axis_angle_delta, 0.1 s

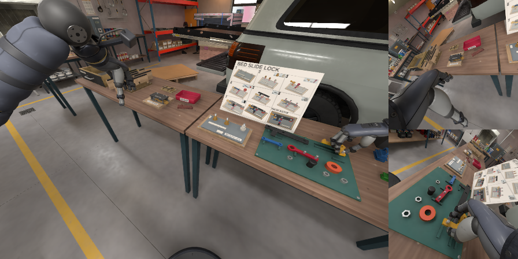R 437 -616 50, -6 2 -100, 62 78 -2, 11, tips 14 32 124, 24 57 126, 7 59 125, -10 40 61, -21 40 54. L 574 203 249, 0 0 -100, -100 0 0, 96, tips 15 12 123, 21 -106 124, 4 -106 125, -13 -107 122, -28 -104 102. Base. Camera 134 -6 453, 75 -5 -66, -6 -100 0

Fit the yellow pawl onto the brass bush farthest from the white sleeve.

right position: 1.5 2.7 2.4; rotation: -0.04 -1.00 0.00 0.5; gripper: 0.0; thumb: 0.3 1.9 -0.6; index: -0.2 -1.1 -0.4; middle: -0.2 -0.9 -0.5; ring: 0.0 0.0 -0.2; little: 0.0 0.0 -0.2
left position: 0.0 0.1 0.0
base: 0.0 0.0 0.0
